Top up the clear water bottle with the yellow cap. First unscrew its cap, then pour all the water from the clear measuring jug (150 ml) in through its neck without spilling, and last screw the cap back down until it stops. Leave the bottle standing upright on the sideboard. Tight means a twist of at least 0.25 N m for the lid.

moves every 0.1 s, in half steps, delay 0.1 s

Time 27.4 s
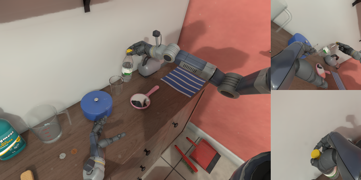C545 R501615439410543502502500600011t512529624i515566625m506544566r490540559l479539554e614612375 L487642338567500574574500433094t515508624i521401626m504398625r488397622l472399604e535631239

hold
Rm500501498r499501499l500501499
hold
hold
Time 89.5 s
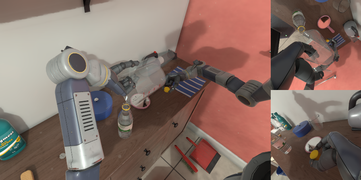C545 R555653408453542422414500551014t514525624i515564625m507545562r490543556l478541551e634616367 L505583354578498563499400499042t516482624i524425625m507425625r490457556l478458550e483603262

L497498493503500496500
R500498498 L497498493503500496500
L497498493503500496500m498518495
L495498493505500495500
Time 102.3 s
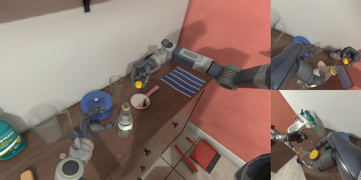C545 R509617374488542410401500514014t514525624i515564626m507545562r490543556l478541551e609606381 L483628340575515564566488426068t515495624i524412626m506412625r490460566l479460559e511621226

R462486468500492500500 L509558504526518493500
R469490473500494500500 L509550504524514494500
R480494480500496500500 L507534504517510497500
R489494485t503518495 L504520501511506498500
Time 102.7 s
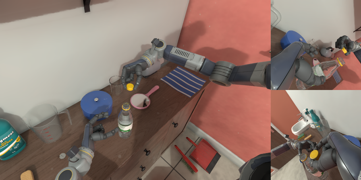C545 R501615369493542410400500508014t514525624i515564626m507545562r490543556l478541551e602603382 L485639341582501557557499418068t515495624i524412626m506412625r490460566l479460559e511624236

R495496493 L502508500
L504502499
hold
hold
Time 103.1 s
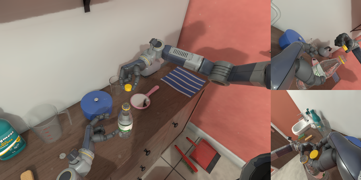C545 R501614368493542410400500508014t516525624i515564626m507545562r490543556l478541551e601602382 L485640340583500556556500417068t515495624i524412626m506412625r490460566l479460559e511624237

hold
R502500498500498500500
L502498500
R502498498 L502500500
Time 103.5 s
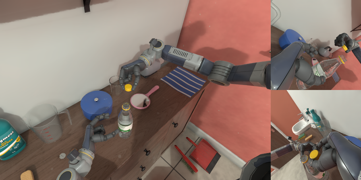C545 R501614368493542410400500507014t516525624i515564626m507545562r490543556l478541551e601602382 L485640341583500556556500417068t515495624i524412626m506412625r490460566l479460559e511624237

hold
hold
hold
Lt500501500i500498500m500499500r500500501
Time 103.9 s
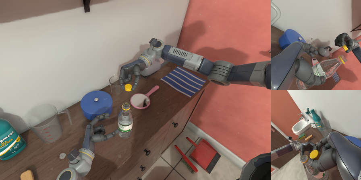C545 R501614368493542410400500507014t516525624i515564626m507545562r490543556l478541551e601602382 L485640341583500556556500417068t515495624i524412626m506412625r490460566l479460559e511624237

Lt500506501i499492501m500495501r500502511l500502503
Lt500513500i498490500m499489501r499492536l501502522
Lt500514499i498487498m498485500r497459553l498480544
Rt501517496 Lt500510498i498490498m498488499r498441542l491445541
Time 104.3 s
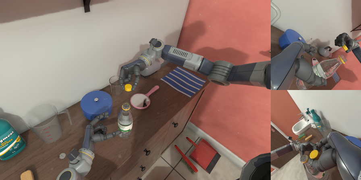C545 R501614368494542410400500507014t516525624i515564626m507545562r490543556l478541551e601602382 L485640341583500556556500417096t515509624i522398625m505398626r488437616l478453598e511624237

Li499494499r499450517l492441519
Ll496462499
Lm500499500r500486498l500482493
Lr500491498
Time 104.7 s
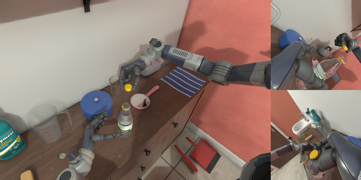C545 R501614368494542410400500507014t515525625i515564625m507545562r490543556l478541551e601602382 L485640341583500556556500417096t515512623i521395625m504394625r488399623l472401605e511624237

Ll500495497
Ll500498499
hold
hold
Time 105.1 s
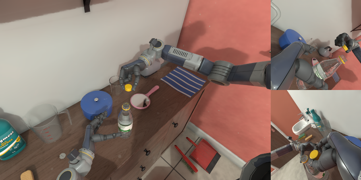C545 R501614368494542410400500507014t515525625i515564625m507545562r490543556l478541551e601602382 L485640341583500556556500417096t515512623i521396625m504394625r488393621l472396602e511624237

hold
L509504504t500490501i500505501m500505500r500506500l500503502
L520512510500502500500i500505501
L533520519t500492501i500503500m500505500r500505500e502504511
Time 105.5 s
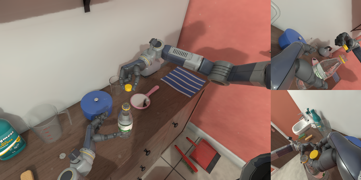C545 R501614368494542410400500507014t515525625i515564625m507545562r490543556l478541551e601602382 L487642342583500555555500417089t515504624i521403627m504398625r488398621l472398603e511625238

L544524525500504500500t500494500m500505500r500506500l500503502e504504513
L553520531500508500500t500494500m500505500r500506500l500503502e500504518
L555512531500514500500t500494500i500494498m500505500r500506500l500503502
L551504529500520500500t500494500i501491498m500505500r500506500l501504502
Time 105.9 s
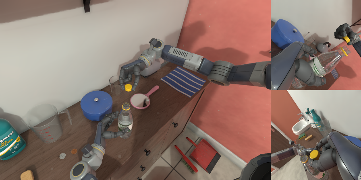C545 R501614368494542410400500507014t515525625i515564625m507545562r490543556l478541551e601602382 L498646348587499550550500413078t515497624i520405627m504404625r488405621l472402605e511626242

L542500523500524502500t500494500m500505500r500506500l501504502
L530500514500528502500t500495500m500505500r500506500
Rt500518495 L517500505500530500500t500495500i500497499m500505500r500505500l500504502
L512498500500532500500t500496500m500505500r500505500l500504502
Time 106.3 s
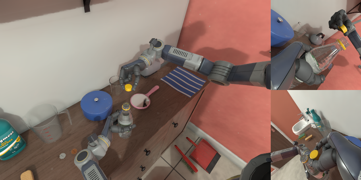C545 R501614368493542410400500507014t515525624i515564625m507545562r490543556l478541551e601602382 L505647351595500530530500405071t515490624i521398626m504410625r488412621l473406607e503622250

L508498500500530500500t500496500m500505500r500505500l500504501
L506498499500522500500t500497500m500505500r500505500l500499500
L505498497500514500500t500502500m500505500r500505500
L505496497500508500500m500505500r500505500
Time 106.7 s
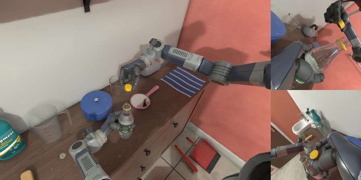C545 R501614368494542410400500507014t514525624i515564626m507545562r490543556l478541551e601602382 L506647351599500513513500401065t515488624i521398626m504417625r488419621l473409608e496617259

Lm500505500r500505500
Lm500505500r500505500
Lm500505500r500505500
Lm500505500r500505500
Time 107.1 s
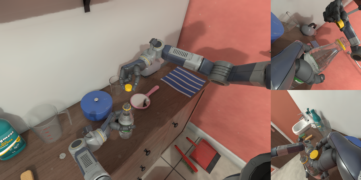C545 R501614368493542410400500507014t514525624i515564626m507545562r490543556l478541551e601602382 L506646351599500512512500401064t515490624i521398626m504423625r488425621l473408608e496617260

Rt503518495 Lm500505500r500505500
Lm500505500r500504500
Lm500505500r500504500
Lm500505500r499500500
